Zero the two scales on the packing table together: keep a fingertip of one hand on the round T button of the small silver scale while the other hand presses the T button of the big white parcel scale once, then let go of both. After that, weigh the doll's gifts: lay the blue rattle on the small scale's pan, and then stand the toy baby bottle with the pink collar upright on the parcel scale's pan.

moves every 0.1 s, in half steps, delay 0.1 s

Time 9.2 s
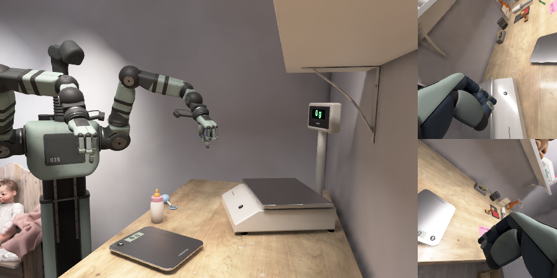C507 R418540442509599492563488423000t518537567i515540604m505537562r491534556e331482480 L497538512507599491442512581000t518463568i514459605m506464562r492466555e419474540

R523592499493488494500 L544574454493490494500
R524592501493488494500e528550467 L544572454493490494500e544554459
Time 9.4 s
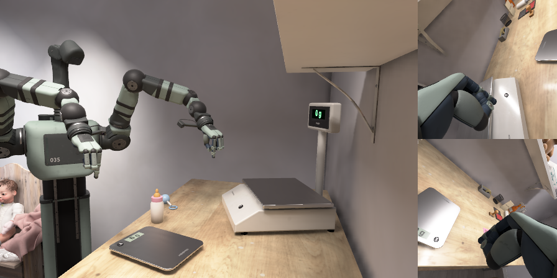C507 R421551441511599490567485427000t518537567i515540605m505537562r491534556e333485476 L503547507509599489440515579000t518463568i514459605m506464562r492466555e424478537

R524592501493488494500e528556467 L544572454493492492500
R523590499493488494500 L544572454493492492500
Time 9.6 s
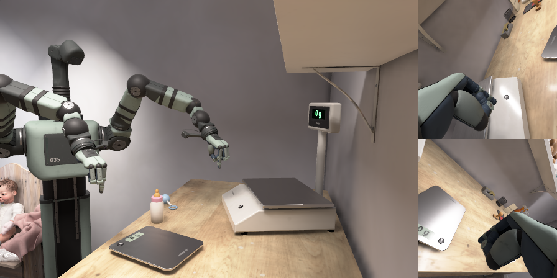C507 R424561441514598488569482430000t518537567i515540605m505537562r491534556e336490473 L508555502511598487437517576000t518463568i514459605m506464562r492466555e429484532

R523590497493488494500 L544572454491492495500
R521582498496488495500 L539566458492492497500
